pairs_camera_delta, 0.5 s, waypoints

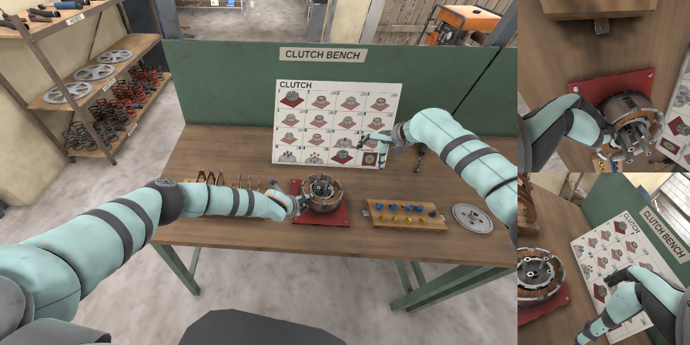R 350 -53 703, 0 67 74, -39 -68 62, 81, tips 13 -10 103, 18 89 104, 3 90 105. L 176 88 754, 82 -37 44, 3 -74 -67, 0, tips 14 -29 105, 14 -43 105, 5 -38 52. Base. Head 11 47. Camera 702, 0 -67 -74

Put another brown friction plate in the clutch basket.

R: position x=+0 y=+0 z=+0 thumb thumb_x=+0 thumb_y=+0 thumb_z=+0 index index_x=+0 index_y=+0 index_z=+0 middle middle_x=+0 middle_y=+0 middle_z=+0 | L: position x=-16 y=+7 z=-12 grip=+7 thumb thumb_x=-2 thumb_y=+2 thumb_z=+0 index index_x=-1 index_y=-11 index_z=+0 middle middle_x=+0 middle_y=+0 middle_z=+7 | base forward=+0 left=+0 turn_left=+0.0 | head pan=+0.0 tilt=-0.1
